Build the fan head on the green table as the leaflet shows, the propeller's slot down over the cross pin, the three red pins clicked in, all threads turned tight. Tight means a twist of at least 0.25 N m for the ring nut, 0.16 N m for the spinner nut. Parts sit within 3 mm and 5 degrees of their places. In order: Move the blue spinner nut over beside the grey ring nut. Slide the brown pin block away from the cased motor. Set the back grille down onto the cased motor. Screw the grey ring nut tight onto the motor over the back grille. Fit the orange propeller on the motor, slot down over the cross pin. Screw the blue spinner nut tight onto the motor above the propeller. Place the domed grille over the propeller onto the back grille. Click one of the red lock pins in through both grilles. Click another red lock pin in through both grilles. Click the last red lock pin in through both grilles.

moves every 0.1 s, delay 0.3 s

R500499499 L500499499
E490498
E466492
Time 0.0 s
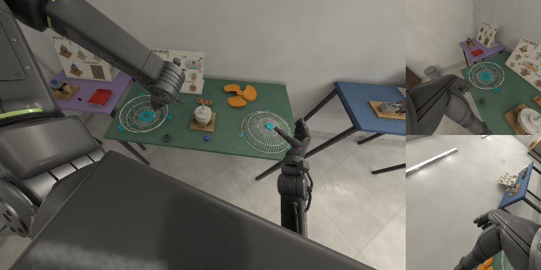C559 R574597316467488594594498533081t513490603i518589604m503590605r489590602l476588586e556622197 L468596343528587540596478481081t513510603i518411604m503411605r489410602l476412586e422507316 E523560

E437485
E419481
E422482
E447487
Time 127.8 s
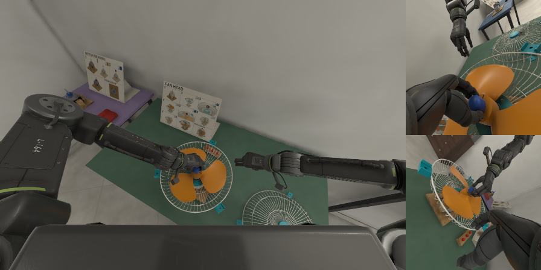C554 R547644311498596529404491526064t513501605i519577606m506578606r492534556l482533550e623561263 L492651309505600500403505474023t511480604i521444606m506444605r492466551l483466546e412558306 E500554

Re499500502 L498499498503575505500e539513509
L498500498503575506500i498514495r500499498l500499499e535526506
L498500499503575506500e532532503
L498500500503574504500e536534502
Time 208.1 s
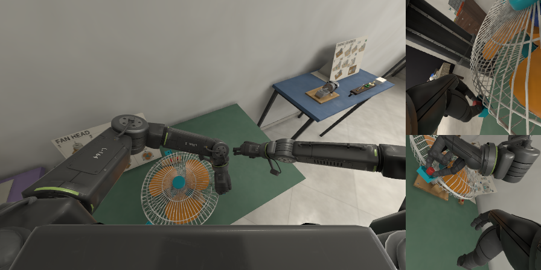C554 R547644325498595532404490525061t513503605i520576606m506576605r492534555l482533550e618561271 L520652288529596497510500600002t513470604i513450605m506462552r492464547l482465543e445580308 E500554

Lt502487496i502514495
hold
L499500499t503488496i495513494
Lt502495499i502505499
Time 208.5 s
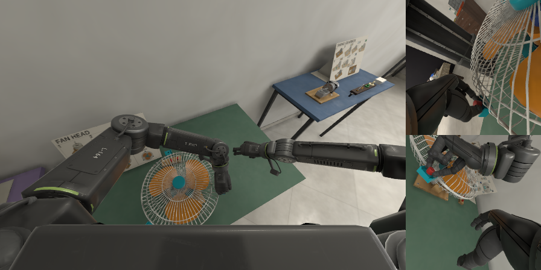C554 R547644325498595532404490525061t513503605i520576606m506576605r492534555l482533550e618561271 L520652288529596497509500600001t513470604i520451605m506462552r491464547l481465543e445580308 E500554

L500498499t502500500i506501500
L500488499t502501500i505500500
L499477501500499500500t501502499i503499499
L494466511501494501500t500502499i502498499
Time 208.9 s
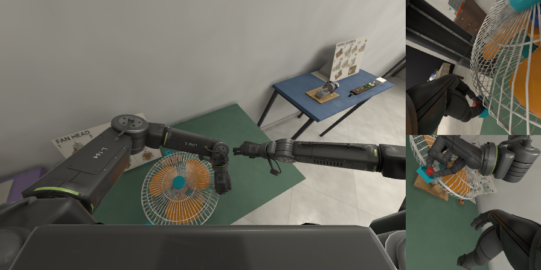C554 R547644325499595532404490525061t513503605i520576606m506576605r492534555l482533550e619561271 L520652288529596497510500600003t512471604i516450605m506462552r491463547l481464543e445580308 E500554

L489461522502488502500t500506500i500493500m500501503r501502502l501501502
L481461535503483503500t499512500i498487501m500501505r501502505l500501503
L473463544504479503500t500511501i496489501r500501503l501502504
L466468550506478503500i495493500m499500505r500501505l501503503
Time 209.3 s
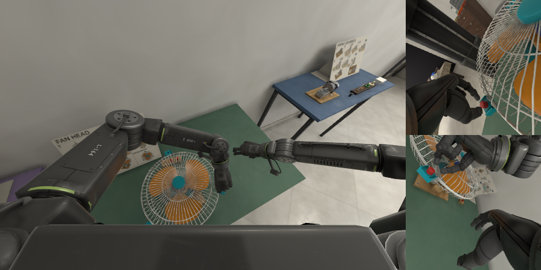C554 R546644325498595532404490525061t513503605i520576606m506576605r492534555l482533550e618561271 L519645290528596499506500600005t513473604i521449605m506462552r491463547l481464543e443577310 E500554

L461472552507478504500m499500505r500501504l501502503
L458478552507478504500t500501500i497499500
L455483551506478503500i497500500r500501502
L452490550506479502500m500500501r500500502l500500501
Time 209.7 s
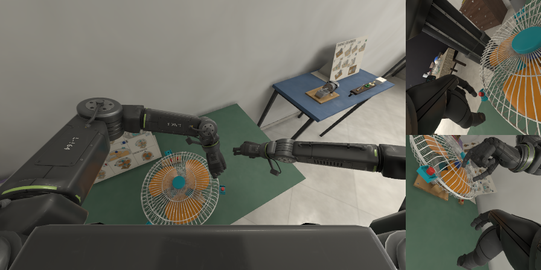C554 R547644325498595532404490525061t513503605i520576606m506576605r492534555l482533550e618561271 L511634305524597509484494599022t513485605i516437605m505463558r492465552l482467547e432567311 E500554

L449496550506479501500l500500501
L448503548505479501500
L447509547504479500500
L447516545503479499500l500499501
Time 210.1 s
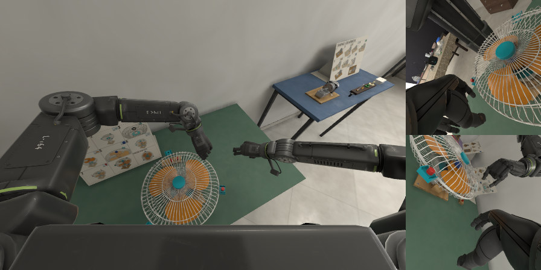C554 R547644325498595532404490525061t513503605i520576606m506576605r492534555l482533550e618561271 L497629322518596521461487591023t513485605i513437605m505463562r492466555l482468549e419561309 E500554

L447523543502480498500
L447529540500480496500
L449535537499480495500
L451542532498480495500
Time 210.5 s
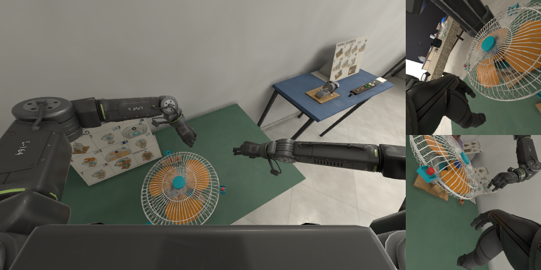C554 R547644325498595532404490525061t513503605i520576606m506576605r492534555l482533550e619561271 L481632338512595528441484579022t513485605i513437605m505463562r492466556l482467550e409561304 E500554

L453548528497480494500
L457554521496480494500
L461559515496480493500
L466563506495481494500
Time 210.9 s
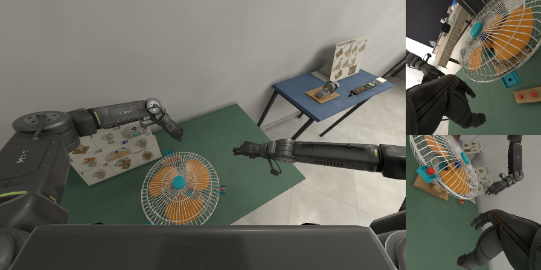C554 R547644325499595532404490525061t513503605i520576606m506576605r492534555l482533550e619561271 L465643350511595528425490565022t513485605i513437605m505463562r492466556l482467550e405568300 E500554

L472565497496483494500
L481565483498485495500
L490562470500487496500
L499551461503491499500
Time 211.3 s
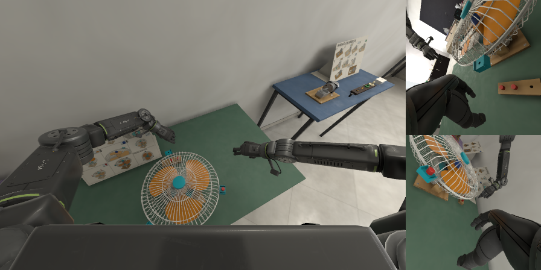C554 R547644325499595532404490525061t513503605i520576606m506576605r492534555l482533550e619561271 L453662355513596525412499548022t513485605i513437605m505463562r492466556l482467550e408580297 E500554

L505537458505494501500
L506521468505497501500
hold
hold
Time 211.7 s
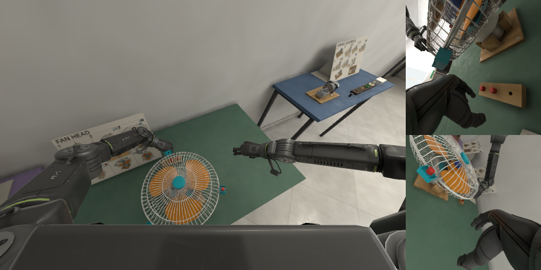C554 R547644325498595532404490525061t513503605i520576606m506576605r492534555l482533550e619561271 L449681347513596527407503536022t513485605i513437605m505463562r492466556l482467550e410592291 E500554

hold
hold
hold
hold
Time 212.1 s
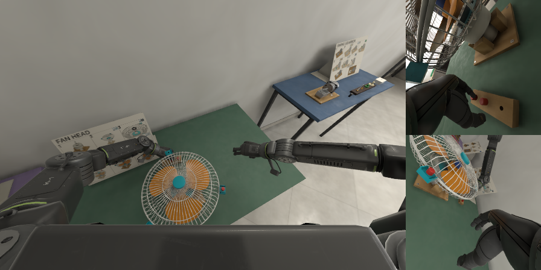C554 R547644325499595532404490525061t513503605i520576606m506576605r492534555l482533550e619561271 L450685341512595530406501534022t513485605i513437605m505463562r492466556l482467550e405593287 E500554

hold
hold
L501500499
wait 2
L500499499
hold
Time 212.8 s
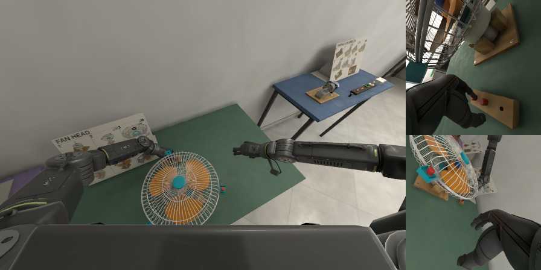C554 R547644325499595532404490525061t513503605i520576606m506576605r492534555l482533550e619561271 L451685341512595530406501534022t513485605i513437605m505463562r492466556l482467550e405593286 E500554

hold
L501507496501500501500t500497500i500503500
L502513494t500495500i500505500
L502513494t500495500
Lt500495500i500505500
Lt500496500i500505500
Lt500496500i500505500
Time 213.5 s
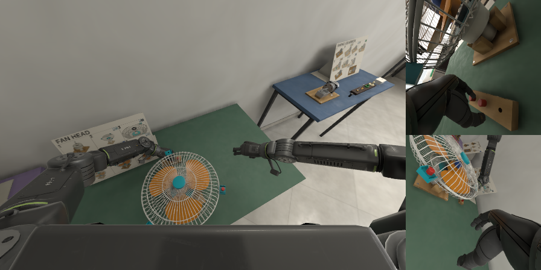C554 R547644325499595532404490525061t513503605i520576606m506576605r492534555l482533550e619561271 L451686340511594531406500534019t513483605i513439605m505463562r492466556l482467550e406595286 E500554

Lt500495500i500505500
Li500505500
Lt500495500i500505500
Lt500495500i500505500
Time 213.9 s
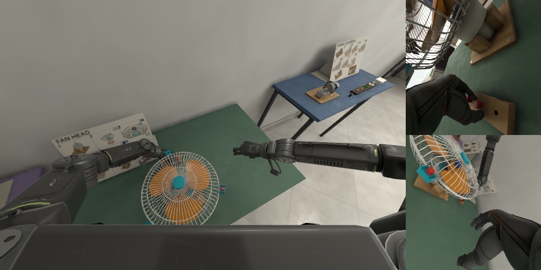C554 R547644325499595532404490525061t513503605i520576606m506576605r492534555l482533550e619561271 L451689340511594531406500534011t513478605i513444605m505463562r492466556l482467550e407596286 E500554

Lt500495500i500503500
Lt500496498i501505498
Lt501492497i502509496m500500498r500500498l500500498
Lt501488496i502513495m500500497l501500498
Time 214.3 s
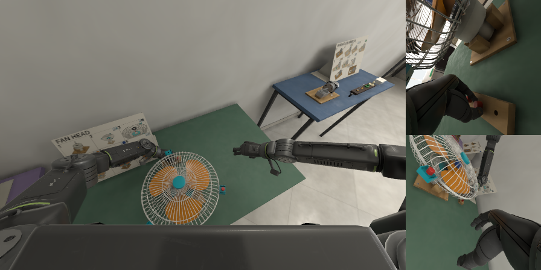C554 R547644325499595532404490525061t513503605i520576606m506576605r492534555l482533550e619561271 L451689340511594531406500534005t513474605i513449606m505463562r492466556l482467550e407596286 E500554

Lt501488496r500500497
Li501511496m500500497l501500498
L500495499r500500498
L500491499m500500497r500500498l500500498
